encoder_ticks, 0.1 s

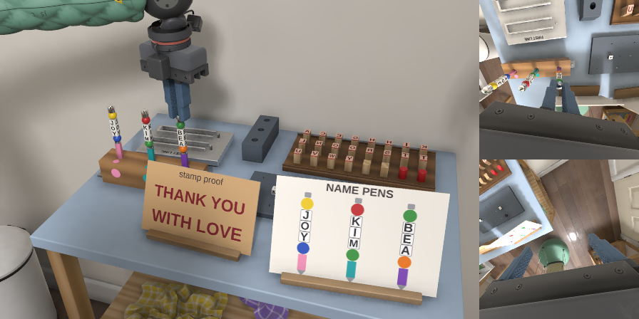R joints 121 50 -96 103 -67 102 -125, 718 -255 328, 0 0 -100, 0 -100 0, 110. L joints 115 56 -106 107 -76 90 -135, 742 318 168, 0 0 -100, -7 -100 0, 12. Torso joints 486. Camera 154 -184 553, 71 46 -54, 52 -85 -3
3420,2614,951,3220,1284,3207,621,110,3356,2683,841,3260,1187,3076,509,12,486

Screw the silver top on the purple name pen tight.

3420,2614,951,3220,1284,3207,621,110,3335,2687,869,3261,1179,3090,217,27,486
